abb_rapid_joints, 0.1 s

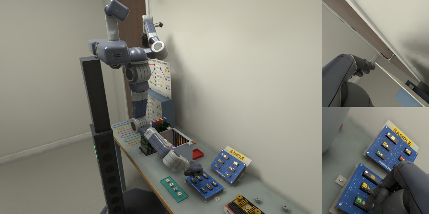R joints 73 -1 9 75 49 -77 -101, 264 -446 65, 17 2 -98, 98 10 17, 0, tips 21 44 80, 18 46 124, 6 44 74, -10 40 67, -22 39 60. L joints -33 104 47 98 -112 -92 -3, 392 382 645, 0 0 -100, -25 -97 0, 96, tips 15 12 123, 21 -106 124, 4 -106 125, -13 -107 122, -28 -104 102. Torso joints 774. Base. Camera -238 -1166 846, 38 84 -39, 90 -43 -5
T_ROB_R: MoveAbsJ [72.7,-1.2,9.0,74.9,48.8,-77.2,-100.6], vmax, fine, tool0;
T_ROB_R: g_MoveTo 0.0;
T_ROB_R: Set_thumb [21.0,43.9,80.3];
T_ROB_R: Set_index [17.6,45.7,123.8];
T_ROB_R: Set_middle [5.7,44.0,74.4];
T_ROB_R: Set_ring [-10.3,40.5,66.5];
T_ROB_R: Set_little [-22.3,38.6,59.8];
T_ROB_L: MoveAbsJ [-32.7,103.5,46.7,98.0,-112.2,-91.9,-3.0], vmax, fine, tool0;
T_ROB_L: g_MoveTo 96.0;
T_ROB_L: Set_thumb [15.1,12.0,123.1];
T_ROB_L: Set_index [21.1,-105.7,124.2];
T_ROB_L: Set_middle [4.0,-106.2,125.3];
T_ROB_L: Set_ring [-12.5,-106.9,121.6];
T_ROB_L: Set_little [-28.1,-104.4,102.2];
Set_torso [773.9];
Set_base [0.0,0.0,0.0];

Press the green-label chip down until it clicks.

T_ROB_R: MoveAbsJ [72.7,1.2,9.6,77.9,47.6,-81.3,-96.8], vmax, fine, tool0;
T_ROB_R: Set_thumb [21.6,44.2,80.5];
T_ROB_R: Set_index [17.6,47.9,124.8];
T_ROB_R: Set_middle [5.8,44.0,74.3];
T_ROB_R: Set_ring [-10.3,40.2,66.7];
T_ROB_R: Set_little [-22.3,38.7,59.7];
T_ROB_L: MoveAbsJ [-32.8,103.5,46.7,98.0,-112.2,-91.9,-3.0], vmax, fine, tool0;
Set_base [0.0,-0.1,0.0];
